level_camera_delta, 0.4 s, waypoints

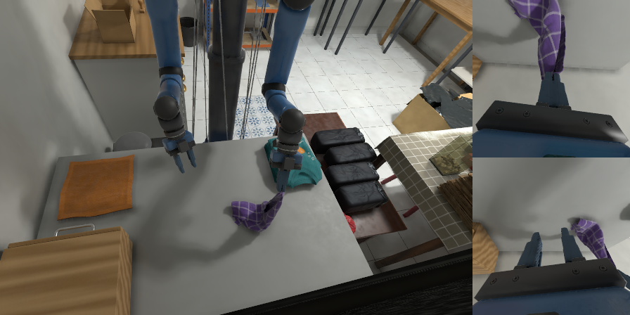R -106 724 474, 28 88 -39, 82 -1 57, 38. L 219 677 380, -2 79 -61, 100 1 -3, 2. Base. Camera 900, 8 81 59, 99 -10 0

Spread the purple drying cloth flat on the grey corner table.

R486514499510504508497 L534541499510492500501 B500500500
